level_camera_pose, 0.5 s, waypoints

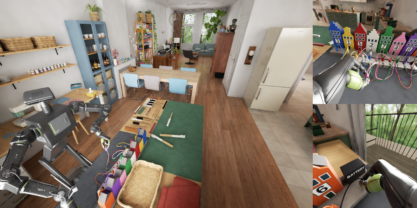R -437 1011 341, 59 79 17, 28 -1 -96, 0, tips 19 38 124, 17 48 125, 6 45 63, -11 42 57, -22 42 51. L -486 962 843, 6 78 -62, -99 -1 -11, 1, tips 15 -37 123, 16 -60 126, 7 -45 62, -10 -43 56, -22 -42 50. Base. Camera 1077, -1 51 86, 100 2 0
R391753335559579517528499404000t500500500i500500500m500500500r500500500l500500500 L379740461506578438401499489001t500500500i500500500m500500500r500500500l500500500 B500500500

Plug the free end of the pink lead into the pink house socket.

R390752335560579517528499404009t496491500i498517501m500498511r500498506l501498507 L378740461506578438401499489000t501488496i502512496
